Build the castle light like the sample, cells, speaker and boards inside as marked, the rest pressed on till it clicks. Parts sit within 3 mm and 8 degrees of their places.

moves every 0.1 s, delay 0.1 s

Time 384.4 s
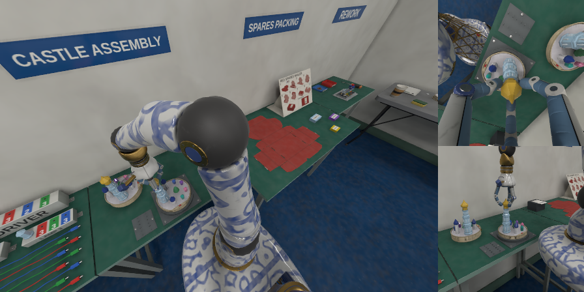C547 R433636325497600502443497582034t500475645i522513645m478513645e498535287

Rt500498500i501501500
R500499500m499501499
Rt500499499i501500500
Rt500501500
Rt500501500
Rt500499501i502501500m499501501
Rt500495501i505502501m496502502
Rt500494502i505503501m495503502
Rt500495501i504502501m495502501
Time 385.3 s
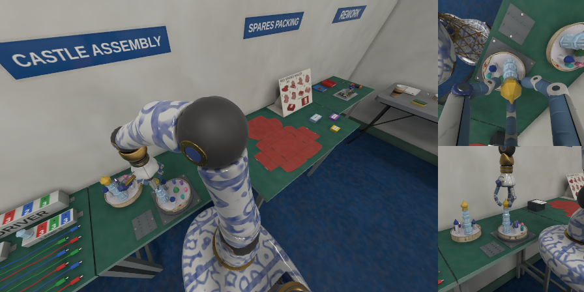C547 R433636325497600502443497582043t500471645i526515646m475515645e498535287

Rt500497501i503501501
hold
Rt500499500
Rt500499500
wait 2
R500493500
R500488500
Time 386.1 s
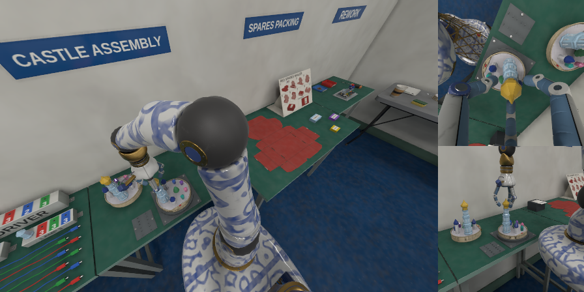C547 R433635325497600502443497582051t500466646i529516647m471517646e498535287

R500491500
hold
Rm500500501
hold
R500498500t500502500i497499500m502499500
R501489500t500504500i495498500m505497500
